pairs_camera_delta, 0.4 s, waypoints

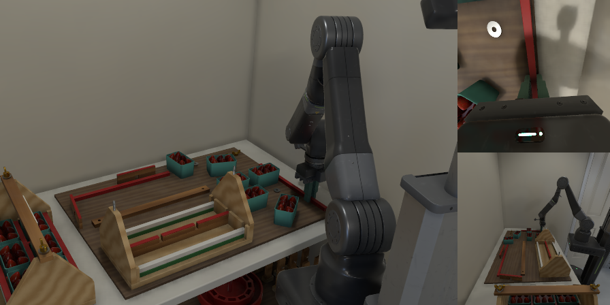R 256 140 1553, -6 89 45, 82 -22 53, 12. Base. Camera 834, 5 -89 -45

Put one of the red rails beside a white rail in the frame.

position x=-16 y=-68 z=-43 rotation rx=-1.5 ry=+7.8 rz=+2.7 grip=-5
